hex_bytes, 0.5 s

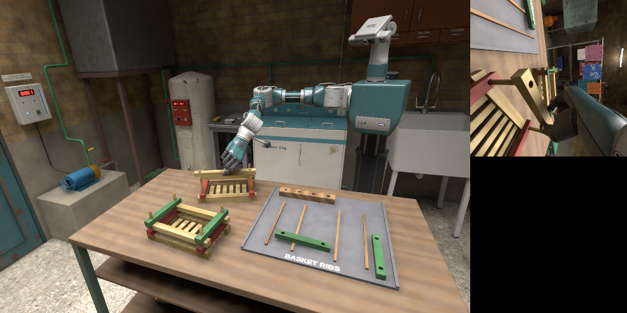R -64 429 909, -65 76 1, -2 -1 -100, 8, tips 15 30 124, 16 62 125, 7 43 65, -10 41 58, -21 39 54. Base. Camera 1427, -2 38 93, 100 6 0

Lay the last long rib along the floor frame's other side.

86A81D8517FF823825FFF800800800800800800800800800800800800800800800800800800
